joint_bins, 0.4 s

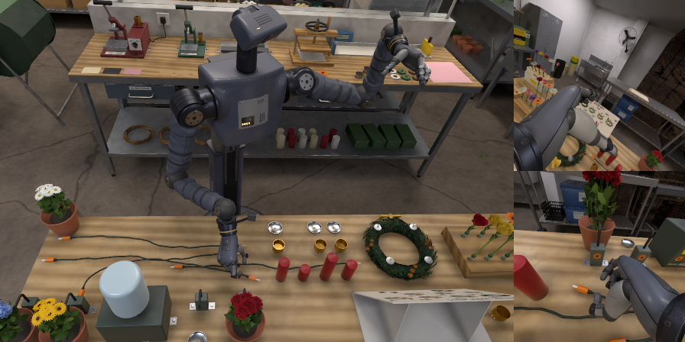R joints -6 13 -11 118 -10 -69 73, 496 -218 48, 35 34 -87, 69 -72 0, 16, tips 17 25 106, 17 69 108, 6 44 74, -10 40 66, -21 39 59. L joints 29 66 45 119 94 -88 72, 387 381 605, 48 -78 -40, -88 -44 -20, 96, tips 15 12 123, 21 -106 124, 4 -106 125, -13 -107 122, -28 -104 102. Torso joints 796. Base. Camera 993 -514 1114, -60 38 -71, 48 88 7

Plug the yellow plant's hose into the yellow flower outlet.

131 124 125 118 123 134 130 42 128 128 128 128 128 128 128 128 128 128 128 128 128 128 128 128 128 128 128 128 128 128 255 128 128 128 128 128 128 128 128 128 128 128 128 128 128 128 128 128 128 128
